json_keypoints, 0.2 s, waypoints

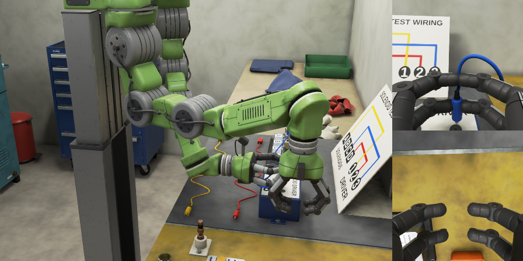R 528 -446 141, 0 0 -100, 100 -3 0, 24, tips 19 -20 130, 18 20 130, -18 20 130, -18 -20 130. L 505 -236 132, 100 -6 0, -6 -100 0, 0, tips 18 6 129, 18 -4 129, -18 -12 128, -18 11 128. Base. Camera 484 -1344 682, -19 91 -37, 98 20 -1
{"right": {"points": [527.6, -445.8, 260.5, 505.9, -445.2, 140.5, 549.7, -446.4, 140.6], "thumb": [18.7, -20.3, 130.5], "index": [18.4, 19.6, 130.2], "middle": [-18.4, 20.0, 130.4], "ring": [-18.4, -20.0, 130.3]}, "left": {"points": [385.2, -228.9, 132.0, 504.5, -245.5, 132.3, 505.6, -225.6, 132.3], "thumb": [18.5, 6.0, 129.1], "index": [18.4, -4.4, 129.3], "middle": [-18.4, -11.6, 128.1], "ring": [-18.4, 10.7, 127.8]}, "base": [0.0, 0.0, 0.000]}

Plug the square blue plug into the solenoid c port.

{"right": {"points": [527.8, -445.0, 260.7, 506.0, -444.4, 140.7, 550.0, -445.6, 140.8], "index": [18.4, 19.8, 130.3], "middle": [-18.4, 19.8, 130.2], "ring": [-18.4, -20.2, 130.4]}, "left": {"points": [385.3, -227.5, 132.3, 504.6, -244.0, 132.6, 505.7, -224.1, 132.7], "thumb": [18.5, -15.4, 111.6], "index": [18.4, 27.2, 99.6], "middle": [-18.4, 19.0, 103.3], "ring": [-18.4, -20.1, 103.4]}, "base": [-0.2, 0.0, 0.000]}
